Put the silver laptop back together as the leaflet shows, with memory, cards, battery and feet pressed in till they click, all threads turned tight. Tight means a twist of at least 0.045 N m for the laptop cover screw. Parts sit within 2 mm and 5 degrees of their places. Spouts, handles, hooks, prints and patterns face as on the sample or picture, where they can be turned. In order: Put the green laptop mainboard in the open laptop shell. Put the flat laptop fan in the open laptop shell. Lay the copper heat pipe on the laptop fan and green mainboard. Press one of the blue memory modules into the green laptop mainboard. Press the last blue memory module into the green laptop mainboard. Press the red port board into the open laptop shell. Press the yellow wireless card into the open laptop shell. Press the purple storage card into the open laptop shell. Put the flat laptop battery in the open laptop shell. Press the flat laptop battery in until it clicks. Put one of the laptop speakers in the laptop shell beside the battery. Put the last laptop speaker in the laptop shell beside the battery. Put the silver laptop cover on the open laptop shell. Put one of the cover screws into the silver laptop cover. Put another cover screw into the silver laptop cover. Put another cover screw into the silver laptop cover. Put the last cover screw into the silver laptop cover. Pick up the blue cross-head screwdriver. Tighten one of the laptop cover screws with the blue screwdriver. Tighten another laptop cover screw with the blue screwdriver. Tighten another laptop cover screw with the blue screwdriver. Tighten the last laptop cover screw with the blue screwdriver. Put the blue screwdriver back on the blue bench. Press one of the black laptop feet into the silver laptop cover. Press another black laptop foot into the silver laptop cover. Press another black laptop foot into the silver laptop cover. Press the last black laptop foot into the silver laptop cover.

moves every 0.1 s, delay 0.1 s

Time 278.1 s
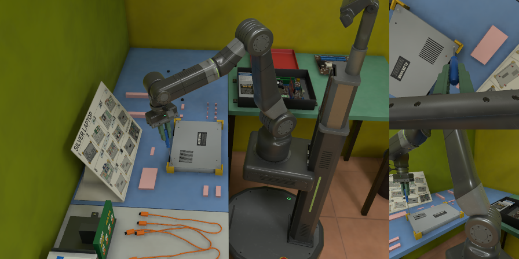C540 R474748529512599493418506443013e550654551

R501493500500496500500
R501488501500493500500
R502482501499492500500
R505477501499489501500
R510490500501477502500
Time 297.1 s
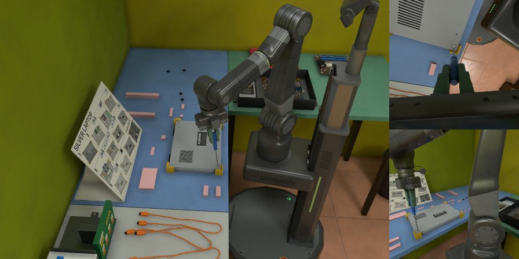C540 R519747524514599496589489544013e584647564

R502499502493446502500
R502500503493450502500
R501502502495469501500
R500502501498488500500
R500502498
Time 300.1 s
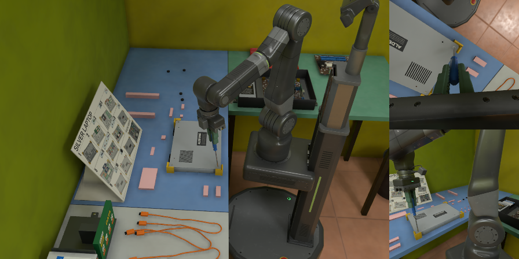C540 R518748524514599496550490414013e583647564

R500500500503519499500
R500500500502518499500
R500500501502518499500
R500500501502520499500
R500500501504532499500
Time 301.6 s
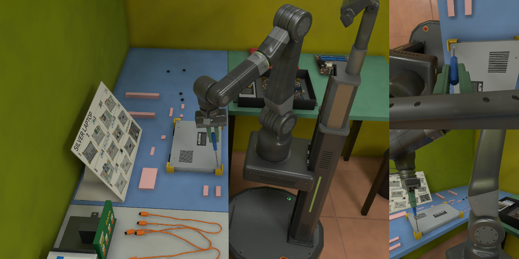C540 R519748525514599497402514514013e584647564

R501496500500505500500
R500496500496477501500
R499498501494457501500
R499500501493448502500
R499500500492447502500
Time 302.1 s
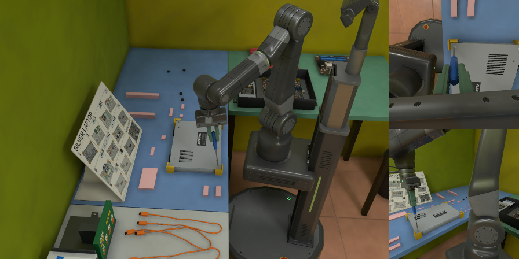C540 R519747525514599497402514488013e584647565

R499500500492447502500
R499500500493447502500
R499500499493447502500
R500499499493447502500
R500499500492447502500
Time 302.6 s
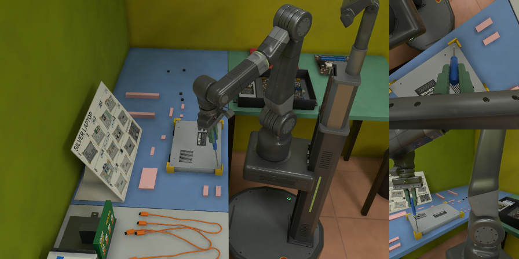C540 R518747524514599497456503410013e584647564

R500499500492447502500
R500500500493447502500
R501500499493446502500
R501500499493446502500
R501500500492447502500
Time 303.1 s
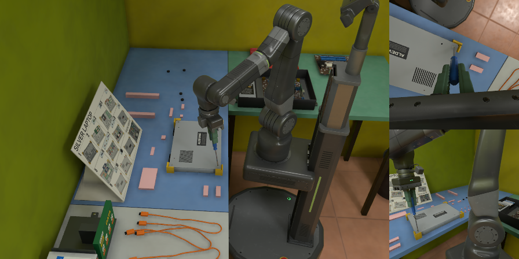C540 R519747524514599497550490414013e584647564

R501500500492447501500
R501499500493447502500
R501499500493447502500
R501499501492447502500
R501500501492446502500
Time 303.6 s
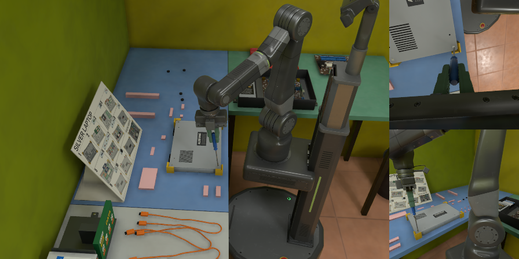C540 R519747524514599497599486495013e584647564

R501500501492446502500
R501500501493447502500
R501500502493447502500
R501500502492447502500
R501500502493450502500
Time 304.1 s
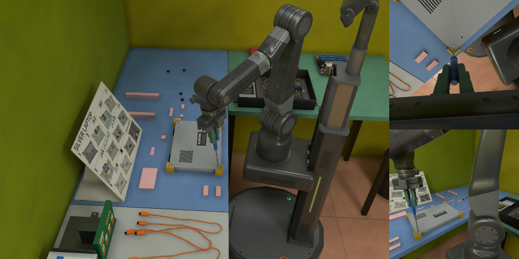C540 R520747524514599497558495581013e584647564

R501501502495468501500
R501502501
R500502498
R499501496
R498501498500500500500
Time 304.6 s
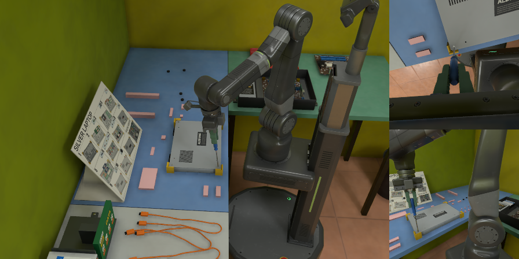C540 R520748524514599497524500597013e584646564

R497501501
R497501504
R498501504
R500500502501504502500
R502500499502507502500
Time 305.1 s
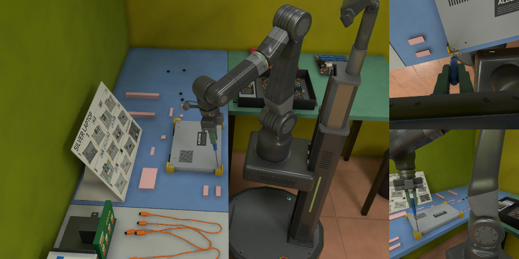C540 R519748525515599496524501597013e583647564

hold
hold
R500500500500501500500
hold
hold
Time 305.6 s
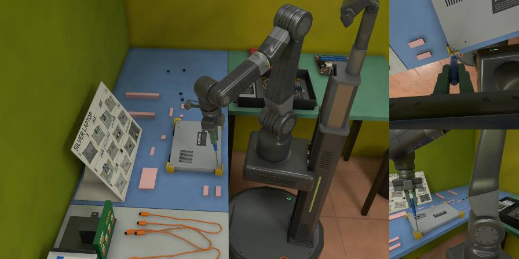C540 R520748524514599497530499595013e584647564

R500500500502518499500
R500500500505537499500
R500500500507548498500
R499500500507552498500
R499500500507553498500
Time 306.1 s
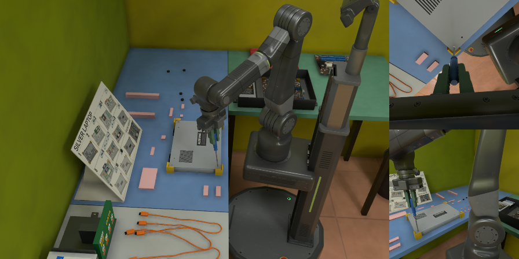C540 R519748524514599497575492566013e584647564

R499500500508553498500
R499500500508554498500
R500500500507554498500
R500500501507554498500
R500500501507553498500
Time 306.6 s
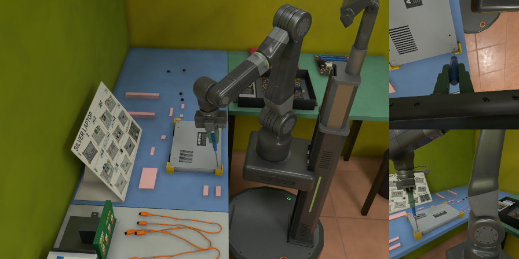C540 R519748524514599496595486472013e583647564

R499500501507553498500
R499500501508554498500
R500500501508554498500
R500500501507554498500
R500500502507554498500
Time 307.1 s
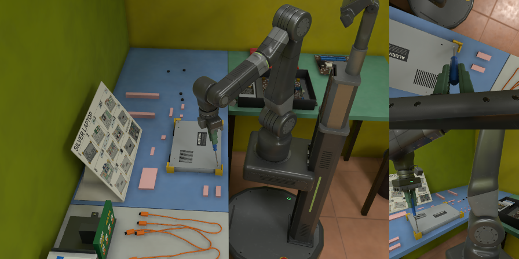C540 R518748524514599497528493404013e583647564

R500500501507554498500
R501500501507553498500
R501500501507553498500
R501500501507554498500
R501500501507554498500
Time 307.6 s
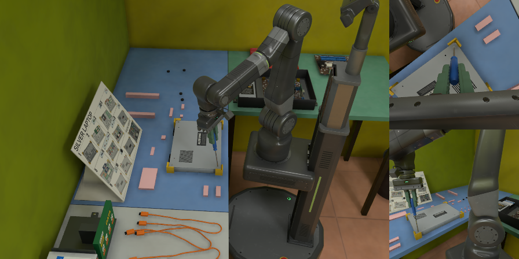C540 R519748525514599497435506424013e583647564

R501500501507554498500
R501500501507554498500
R501500500507554498500
R501500500507550498500
R501498500504530499500
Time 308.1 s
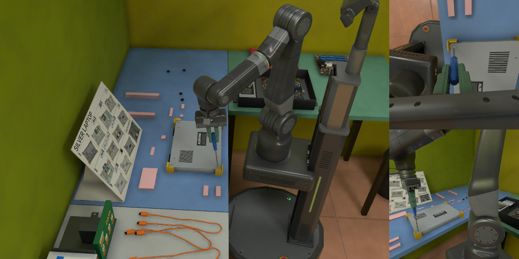C540 R519748525514599497402514514013e584647564

R501496500500505500500
R500496500496477501500
R499498501494457502500
R499500501493449502500
R499500500493447502500
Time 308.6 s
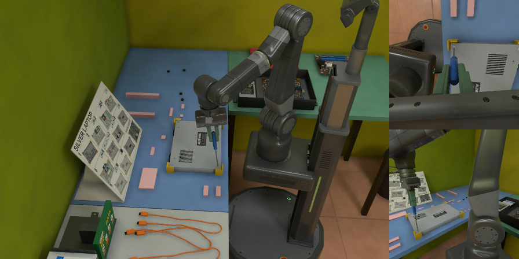C540 R519747525514599496402513488013e584646565

R499500500493447502500
R499500500492447502500
R499500500492447501500
R500499499493447502500
R500499499493447502500
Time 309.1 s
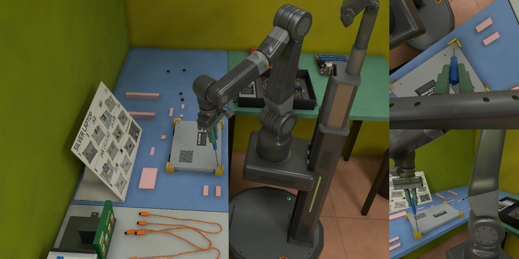C540 R518747525514599496455503411013e584647564

R501500500492446502500
R500500500492446502500
R500499499493447502500
R500499499493447502500
R501500500493447502500
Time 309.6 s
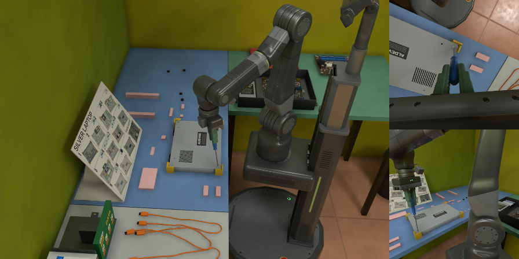C540 R518747524514599497550490414013e583647564

R501500501492447502500
R501500500492447502500
R501500500493447502500
R501499500493446502500
R501499501492446502500
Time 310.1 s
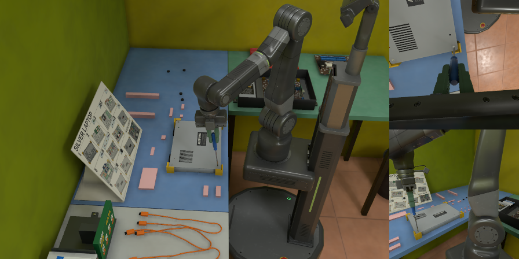C540 R519747524514599497599486495013e584647564

R501499501492447502500
R501500501493447502500
R501500501493447502500
R502500502492447502500
R502500503493450502500
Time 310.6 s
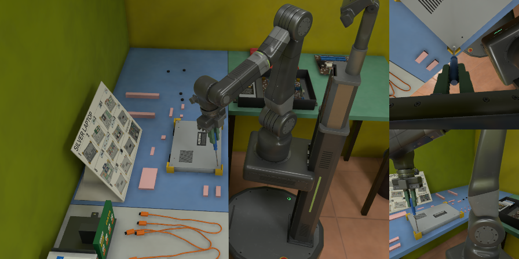C540 R519747524514599497558495581013e584647564

R501501502496468501500
R500502500498488500500
R499502498
R499501497
R498501498
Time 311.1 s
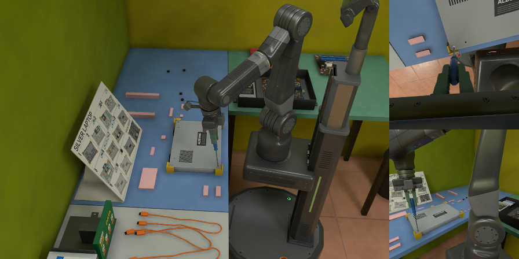C540 R520748524514599497523500597013e584646564

R497501501
R497501504
R498500504
R500500502501504502500
R502500499502507502500
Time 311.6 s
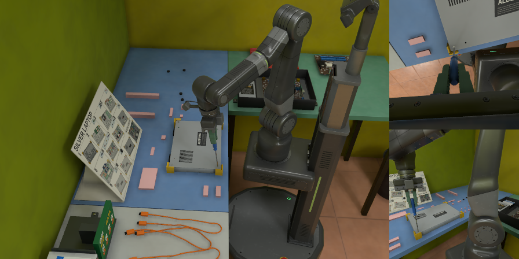C540 R519748525515599495524501597013e583647564

hold
R501500499
hold
hold
R500500500502519499500
